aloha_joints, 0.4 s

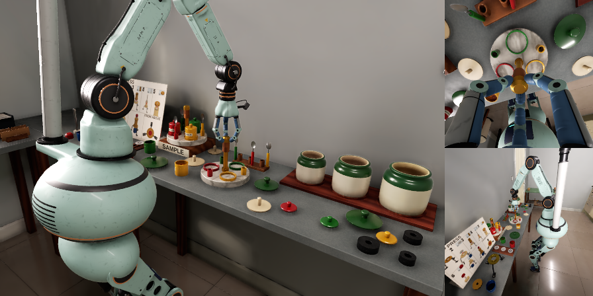R joints 18 21 119 4 33 120, 384 -129 925, -1 0 -100, -78 -62 0, 23, tips 0 -19 146, 19 8 146, -15 12 146. Torso joints 286. Base. Camera -556 -777 1322, 76 54 -36, 58 -81 2
[0.313, 0.366, 2.081, 0.070, 0.581, 2.099, 0.16, 0.000, -0.019, 0.146, 0.019, 0.008, 0.146, -0.015, 0.012, 0.146, 0.286, 0.000, 0.000, 0.000]

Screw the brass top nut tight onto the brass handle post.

[0.312, 0.364, 2.084, 0.064, 0.578, 2.124, 0.06, 0.000, -0.004, 0.139, -0.004, 0.004, 0.136, -0.003, -0.006, 0.137, 0.286, 0.000, 0.000, 0.000]
